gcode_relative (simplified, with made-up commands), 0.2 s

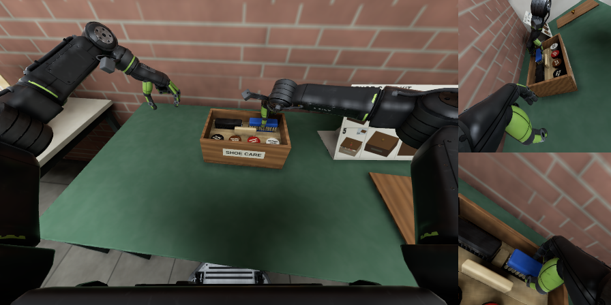R 631 -143 128, 10 4 -99, 99 -12 9, 21, tips 14 22 124, 15 71 125, 6 45 63, -10 43 56, -22 42 51. L 603 233 222, 0 0 -100, -33 95 0, 60, tips 15 -9 124, 23 -84 125, 7 -84 125, -10 -40 66, -21 -39 60. Base. Head 0 49. Camera 102 0 527, 66 0 -75, 0 -100 0

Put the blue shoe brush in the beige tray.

T1 G91 G1 X-1.1 Y0.5 Z-1.1 A0.0 B0.0 C0.0 S5.4
T2 G91 G1 X0.0 Y0.0 Z0.0 A0.0 B0.0 C0.0 S59.8
